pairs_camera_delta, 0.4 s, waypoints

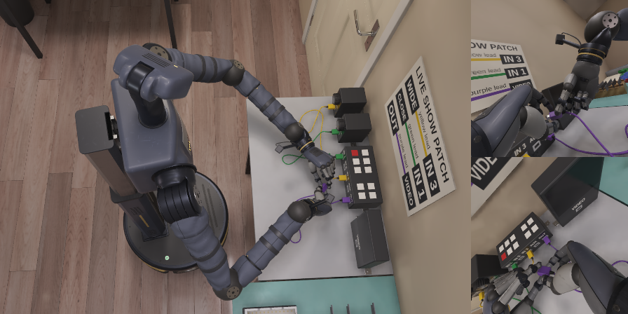R 310 118 1476, 18 -61 77, 64 67 38, 5, tips 15 33 124, 15 61 125, 6 44 65, -9 41 57, -21 40 52. L 319 97 1480, 31 91 28, -53 -9 84, 13, tips 16 -27 124, 16 -66 126, 6 -43 70, -10 -41 60, -22 -40 54. Base. Camera 2322, 3 -38 -93

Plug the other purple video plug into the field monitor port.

R: grip=-5 thumb thumb_x=+4 thumb_y=+34 thumb_z=-16 index index_x=+7 index_y=-33 index_z=-17 middle middle_x=+0 middle_y=+1 middle_z=-2 ring ring_x=-1 ring_y=+3 ring_z=-1 little little_x=+0 little_y=+1 little_z=-1 | L: position x=-3 y=-8 z=-2 grip=-1 thumb thumb_x=+0 thumb_y=+0 thumb_z=+0 index index_x=+0 index_y=+0 index_z=+0 middle middle_x=+0 middle_y=+0 middle_z=+3 ring ring_x=+0 ring_y=+0 ring_z=+5 little little_x=+0 little_y=+0 little_z=+3 | base forward=+0 left=+0 turn_left=+0.0
